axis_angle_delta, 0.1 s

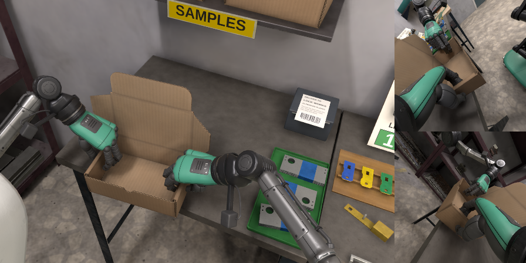R 498 -21 889, 19 28 -94, -19 95 24, 14, tips 12 33 122, 24 64 124, 7 62 123, -10 43 56, -22 42 51. L 481 185 883, 2 1 -100, -12 99 0, 6, tips 14 -35 123, 23 -56 124, 6 -56 123, -10 -44 54, -22 -42 51. Base. Camera 80 -227 1549, 64 27 -71, 42 -91 3

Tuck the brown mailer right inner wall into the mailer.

right position: 0.5 -0.2 -1.4; rotation: -0.81 0.56 -0.18 11.1; gripper: 0.0; thumb: 0.0 0.4 -0.1; index: -0.1 -0.8 -0.2; middle: 0.0 -0.6 -0.2; ring: 0.0 -0.1 0.0; little: 0.0 0.0 0.0
left position: 0.0 0.2 -1.1; rotation: -0.32 0.89 0.32 1.7; gripper: 0.0; thumb: 0.3 -1.3 -0.4; index: -0.1 0.2 -0.1; middle: 0.0 0.1 -0.1; ring: 0.0 0.1 0.1; little: 0.1 0.1 0.0
base: 0.0 0.0 0.0
